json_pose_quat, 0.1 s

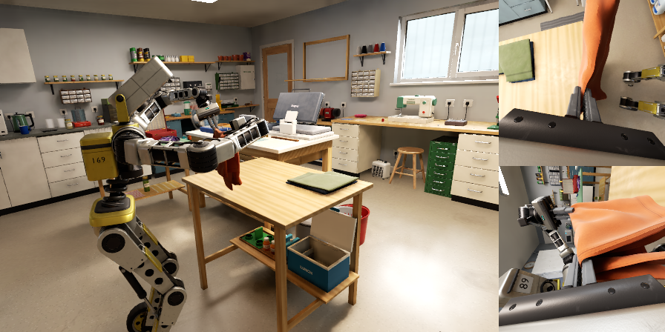R 438 -107 344, -34 92 -20, 26 -11 -96, 4. L 444 100 341, 21 -48 -85, -97 3 -26, 7. Base. Camera 86 -1297 549, 34 90 -27, 93 -36 -5
{"right": {"position": [0.438, -0.107, 0.344], "rotation": [0.632, -0.743, -0.214, 0.049], "gripper": 0.004}, "left": {"position": [0.444, 0.100, 0.341], "rotation": [0.085, 0.648, -0.712, 0.258], "gripper": 0.007}, "base": [0.000, 0.000, 0.000]}

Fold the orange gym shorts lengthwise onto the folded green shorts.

{"right": {"position": [0.439, -0.105, 0.345], "rotation": [0.631, -0.741, -0.224, 0.054], "gripper": 0.001}, "left": {"position": [0.439, 0.101, 0.340], "rotation": [0.081, 0.656, -0.704, 0.259], "gripper": 0.006}}
